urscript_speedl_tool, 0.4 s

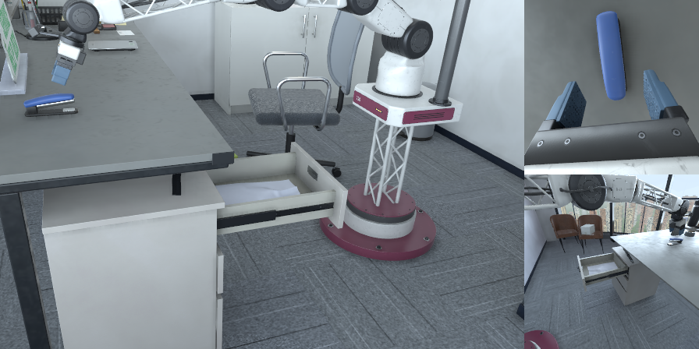R -580 409 1404, -37 91 -19, -36 5 93, 76. Camera 1273, 2 45 89, 100 -5 0

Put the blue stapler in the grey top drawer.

speedl(in_tool([-0.001, 0.004, 0.077, -0.01, 0.00, 0.02]), a=5)
rq_move(67)
